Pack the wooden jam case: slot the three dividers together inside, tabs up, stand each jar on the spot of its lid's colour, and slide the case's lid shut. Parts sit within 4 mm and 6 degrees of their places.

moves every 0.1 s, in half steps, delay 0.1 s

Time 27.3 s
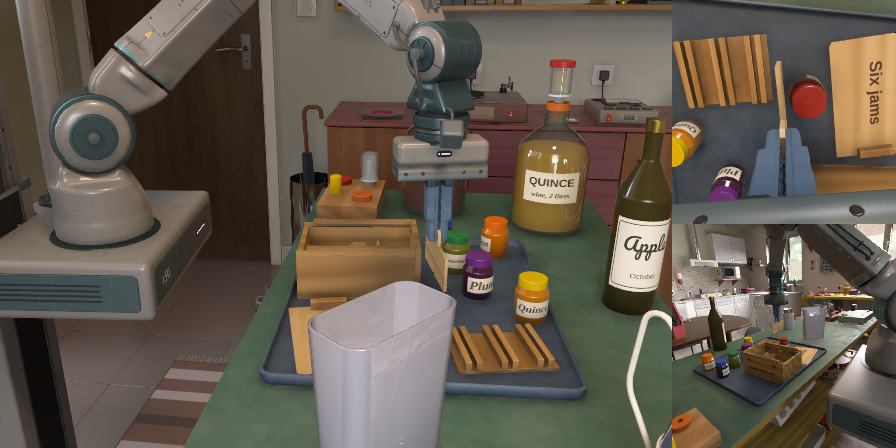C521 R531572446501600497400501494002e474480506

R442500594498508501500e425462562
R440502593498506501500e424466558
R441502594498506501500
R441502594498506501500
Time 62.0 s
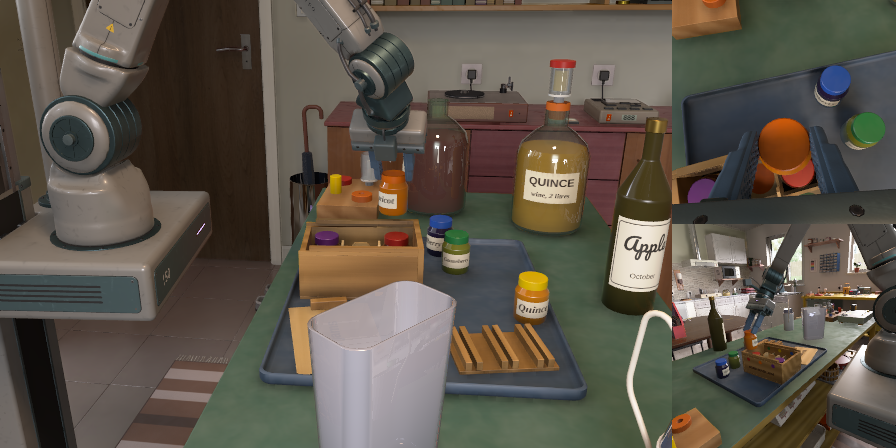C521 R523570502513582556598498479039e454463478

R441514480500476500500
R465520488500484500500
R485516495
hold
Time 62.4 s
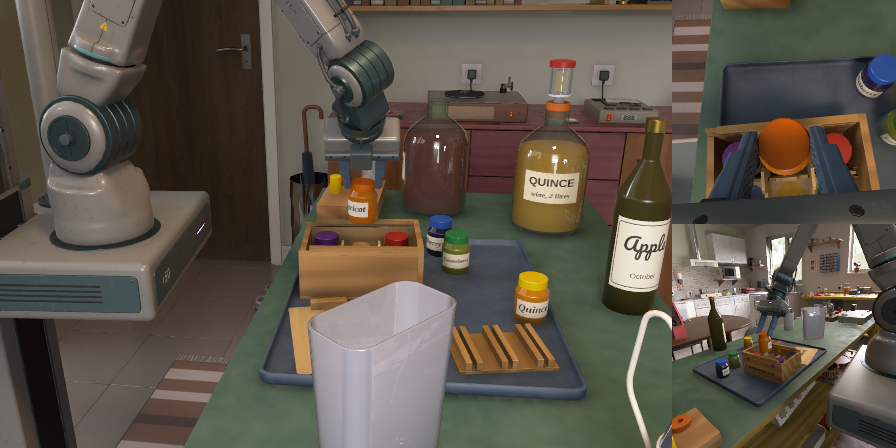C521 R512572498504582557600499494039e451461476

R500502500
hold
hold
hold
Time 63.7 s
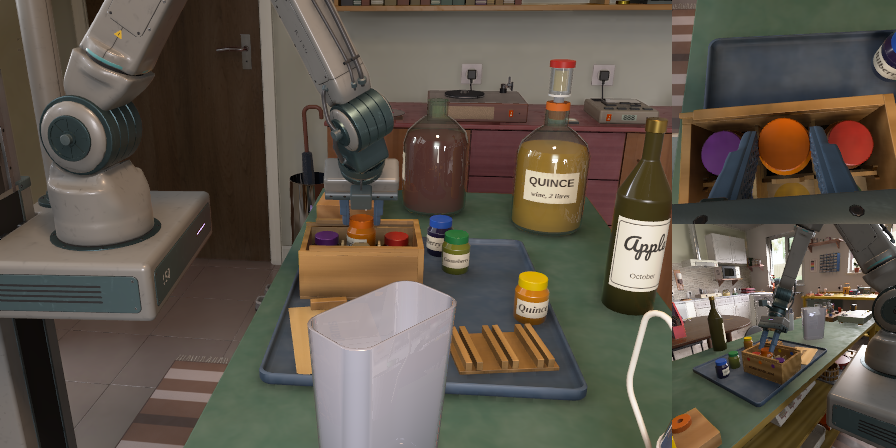C521 R512589498504583556600499495039e463469473

R498524501
R500514500
R500510500
hold
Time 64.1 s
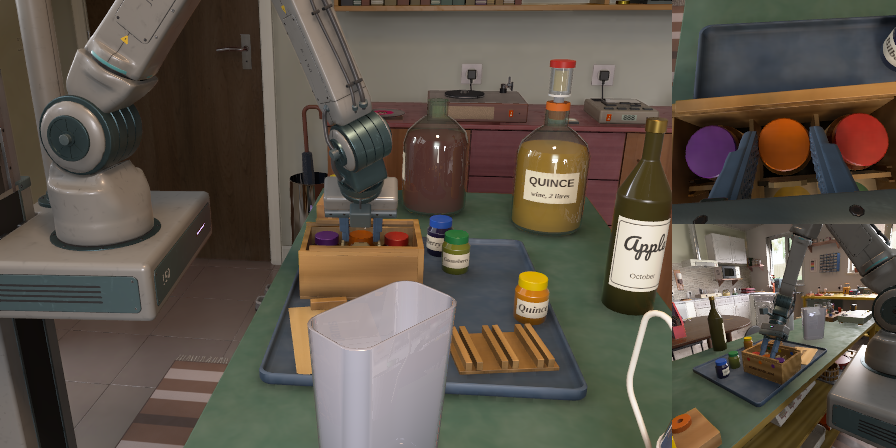C521 R512595498504583556600499495039e467472471

hold
R500506500500500500510
R500506500500500500506
hold
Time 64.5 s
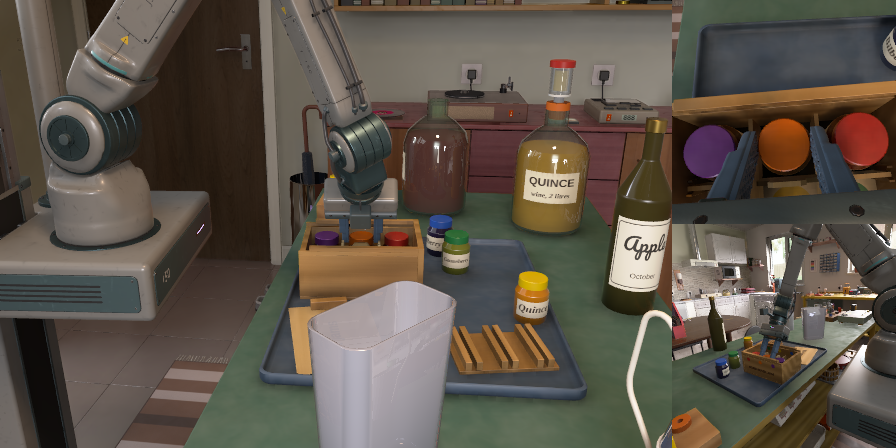C521 R512595498504582556600498495049e468472471

hold
R500494500
R500482500
R498468501
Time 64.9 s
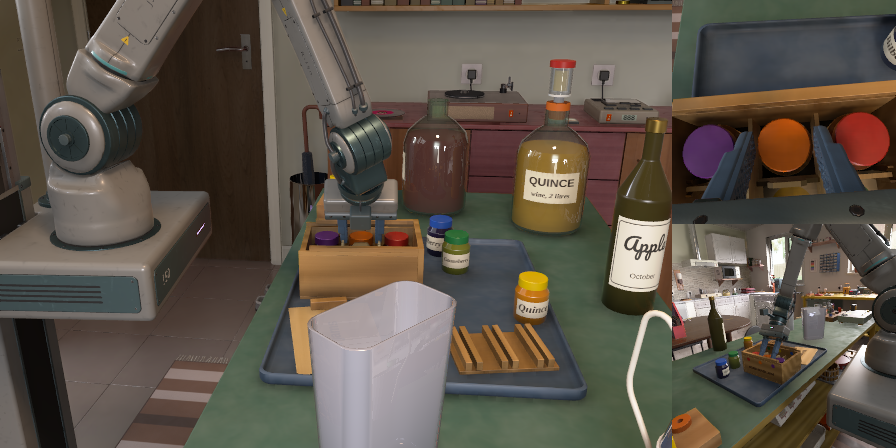C521 R512595498504583556600499495045e467472471

R498456501
R509454507494502502511
R528464517486504503500
R547482531480508504500
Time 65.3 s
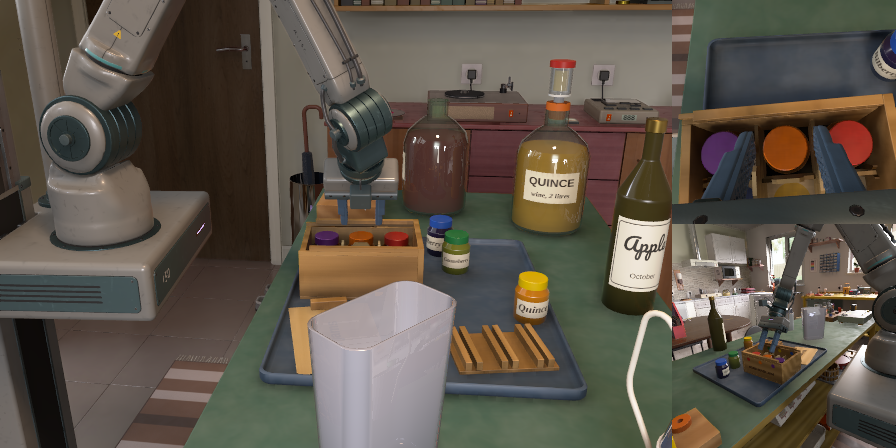C521 R513586498504584555600499494045e461467474

R564500541472512505500
R572508547468514506500
R576510550466514507500
R575510548465514505500e528528592
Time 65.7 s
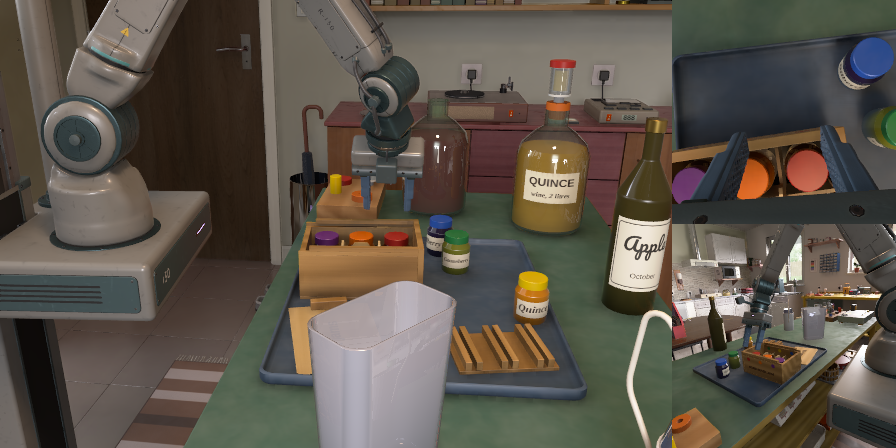C521 R525584506504593538599501486056e463468486

R574510546465514505500
R572510547465514505500
R569510544468514506500
R554516534475510503500
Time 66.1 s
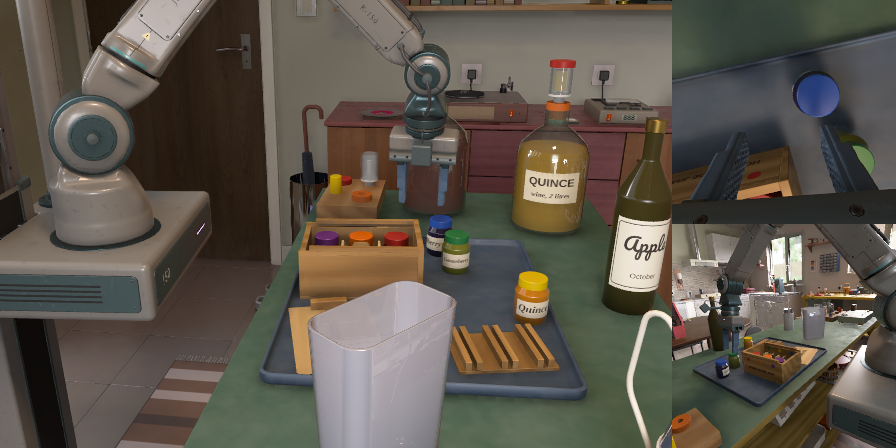C521 R542585516503599513597501476056e470476505

R531526520486506501500
R513526506494504500500
R504514500
hold
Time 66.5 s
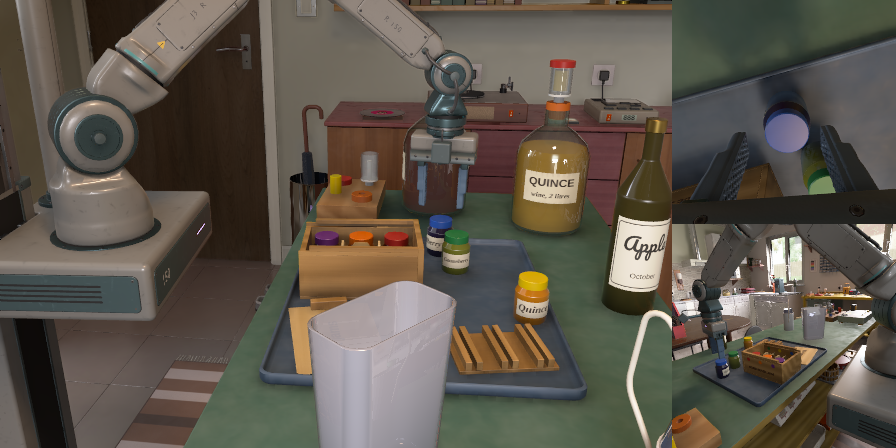C521 R550590521501600500596499471056e476485515

hold
hold
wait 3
R501502497
hold
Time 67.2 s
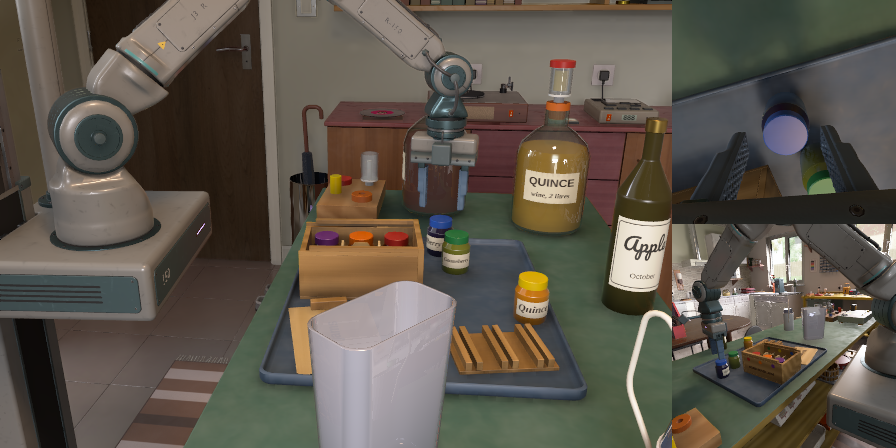C521 R550590522501600500596499470056e476485515

hold
hold
R498514501
R499524503
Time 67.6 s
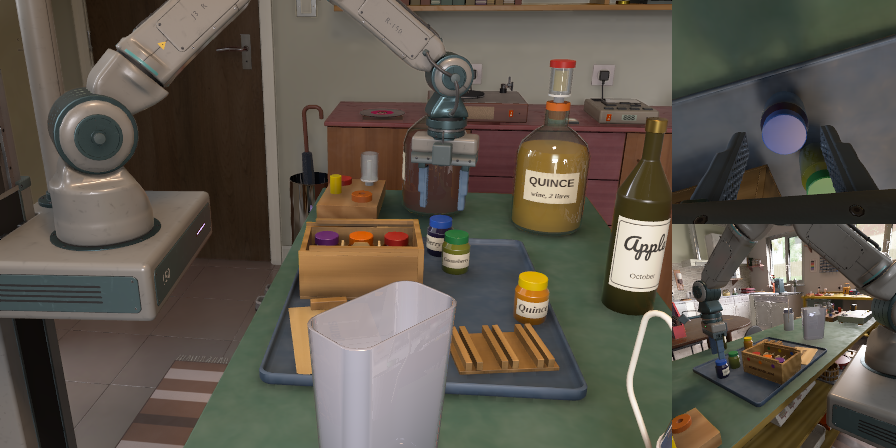C521 R550590521501600500596499470056e476485515

R501530502
R502528499
R500522500
R500516500
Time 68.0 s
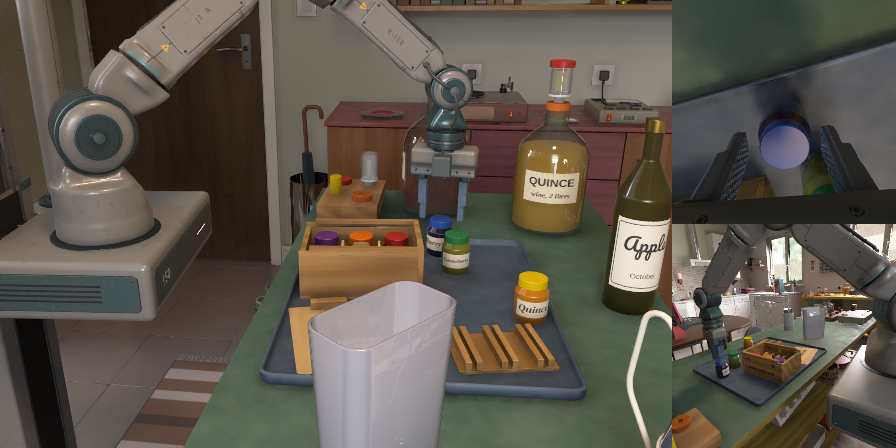C521 R550595521501600500596499470056e478487515

R500510500
hold
hold
R500502500500498500460
R500502500500498500460
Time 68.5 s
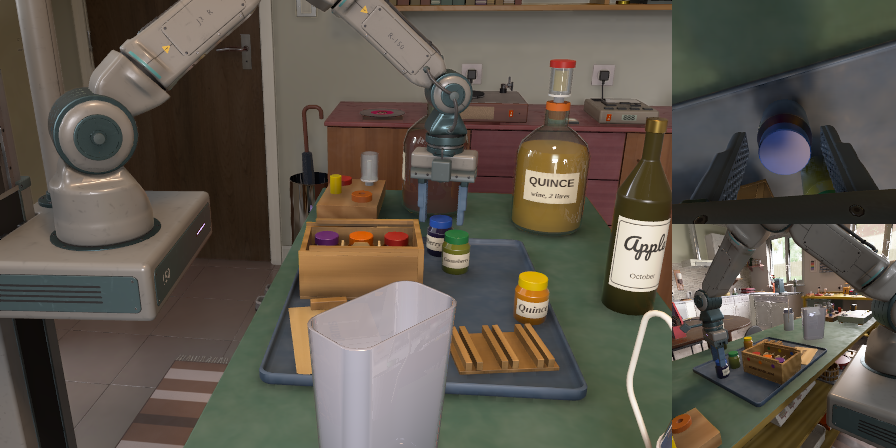C521 R550597522501600500596499470056e479488515

R500502500500500500460
R500502500500500500490
R500496500500500500490
R500486500500500500490
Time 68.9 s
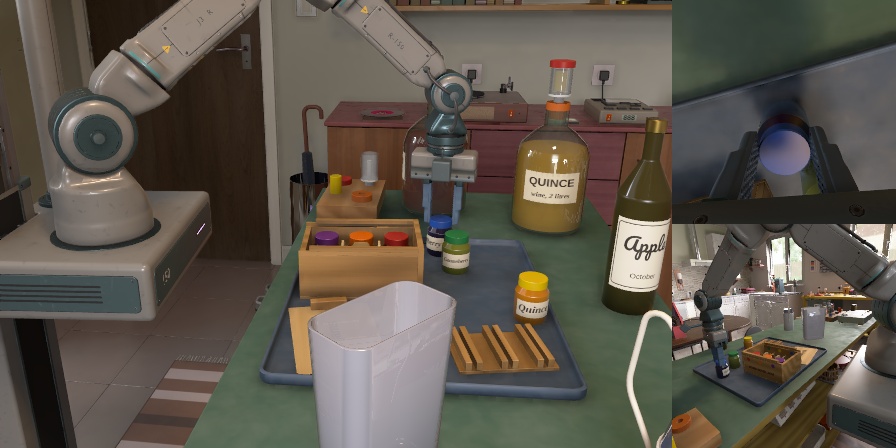C521 R550597522501600500596499471039e479488515

R500474500
R498464501
R497446497e474472500
R493426494500502500500
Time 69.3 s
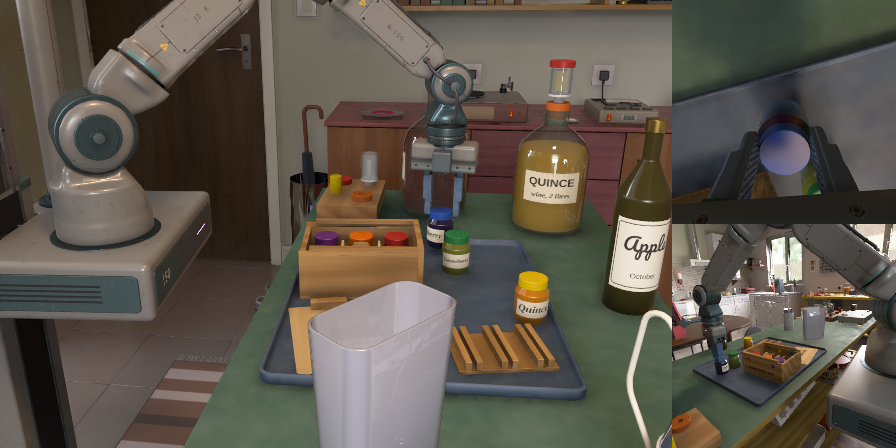C521 R550592522501600500596499471039e477486515

R481416486500506500500
R461422472500512500500
R443442458500518500500
R427466447498522501500
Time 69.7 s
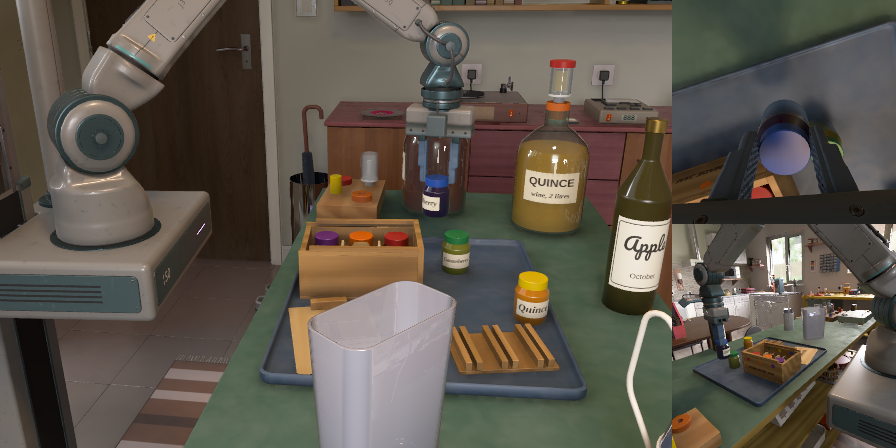C521 R545575518501600500594499467039e468476512

R421486441499524503500
R419498442501524502500
R418500440500524500500
R416502441500524500500
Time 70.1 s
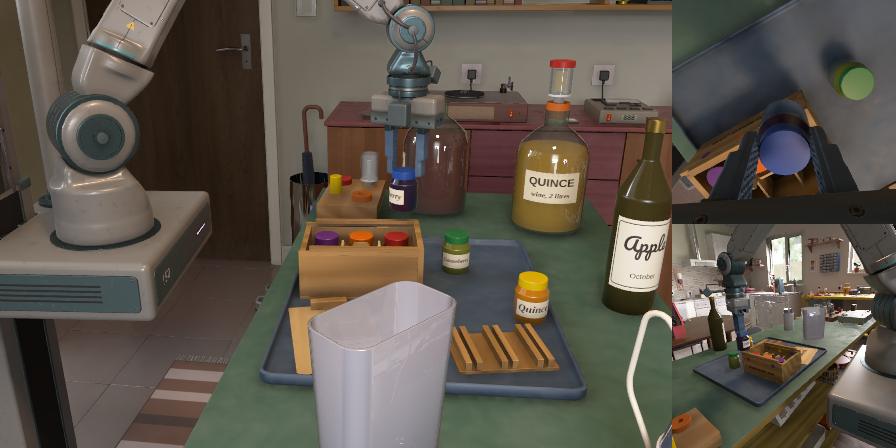C521 R529570507501600500587499451039e455466506

R418502440500526500500
R419502442499526503500
R422500443499524503500
R426502448500522500500
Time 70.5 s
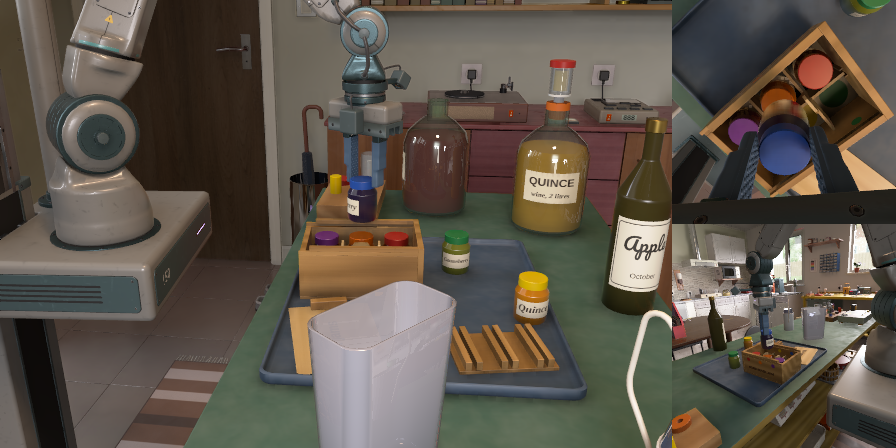C521 R511571494501600500576499435039e442459498

R443508458500518500500
R464516473500512500500
R484518487
hold
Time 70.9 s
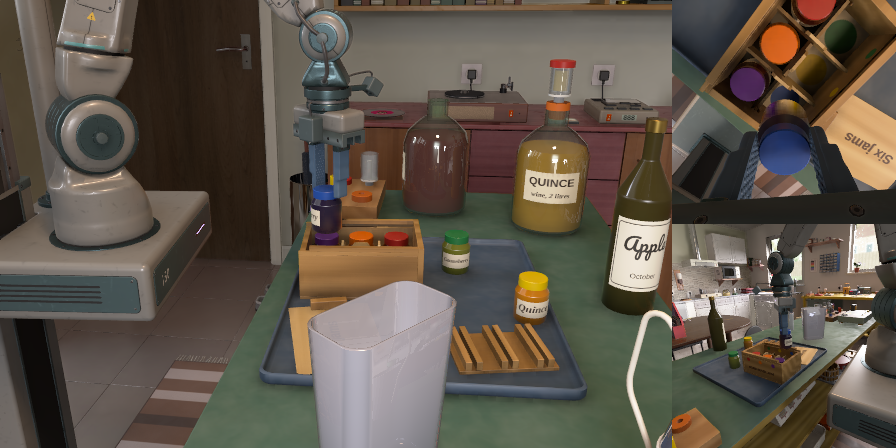C521 R498573485501600500567499425039e434455492

hold
hold
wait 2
R501502502
hold
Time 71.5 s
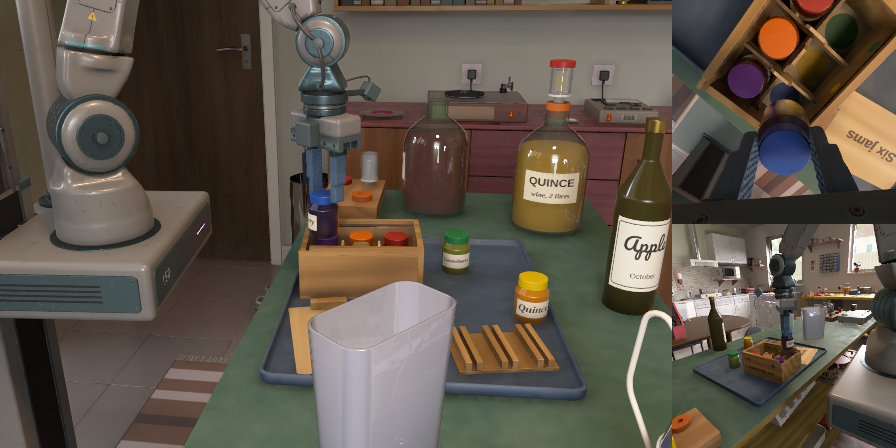C521 R498573484501600500567499426039e434455492

hold
hold
R501508497
R501518497499500503500
R499532498
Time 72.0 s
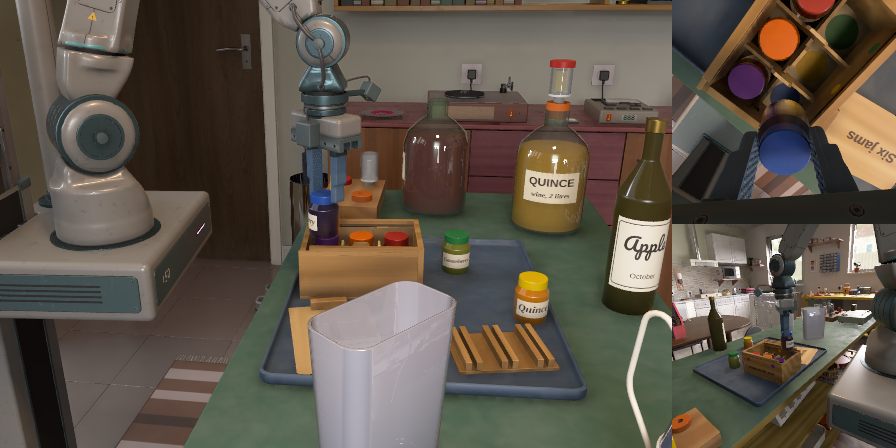C521 R498574484501600500567499426039e435456492

R500546500e529510519
R499560498e541516522
R502566499e549520520
R500564500e546520512
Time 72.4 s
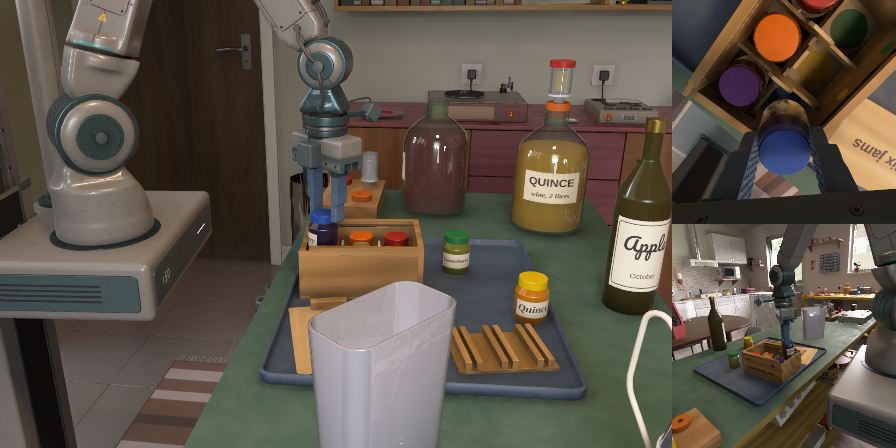C521 R498583484500600500567500426039e443459496

R500554500e537518507
R500538500e522512502
R500524500e511506500
R499514498e504500500
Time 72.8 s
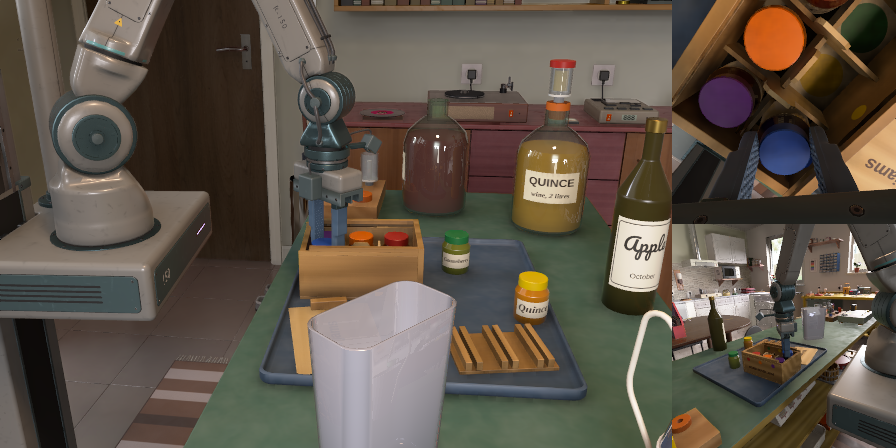C521 R499595484500600500567500426039e454464499

R499510498e500498500
R500506500e496498500
Re491496499
hold
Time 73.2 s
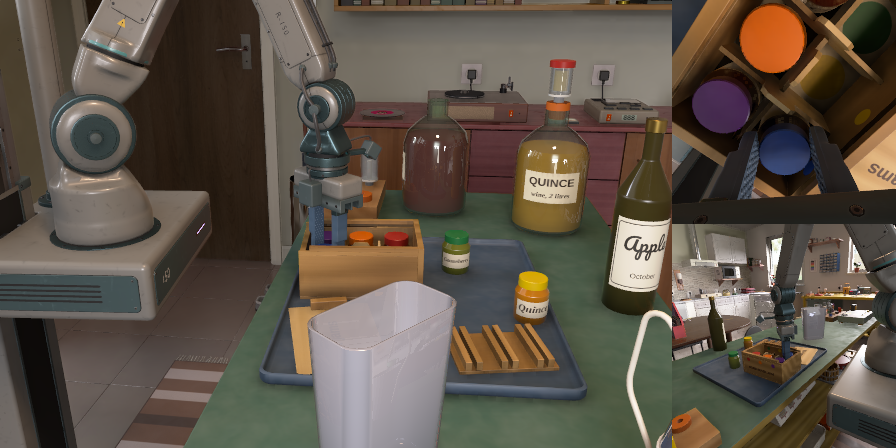C521 R499596484500600500567500426039e455464499

hold
R500504500500500500510
R500504500500500500506
hold
hold
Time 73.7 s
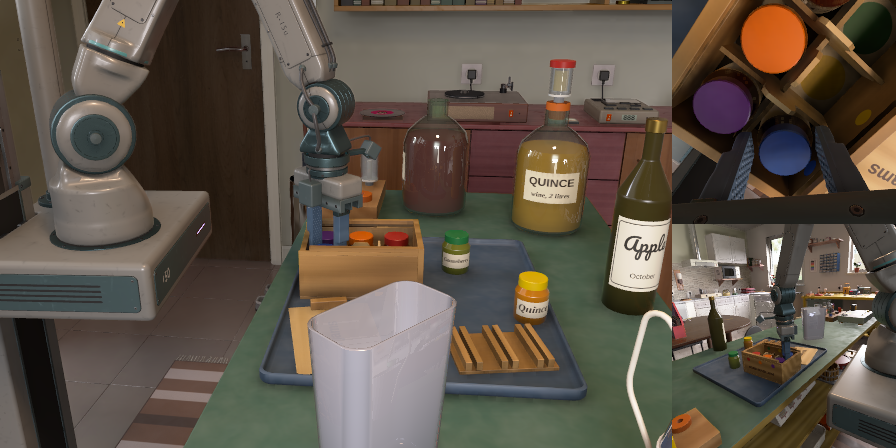C521 R498596485500600500567500426045e455464499

hold
R499490498
R502476499
R500462500
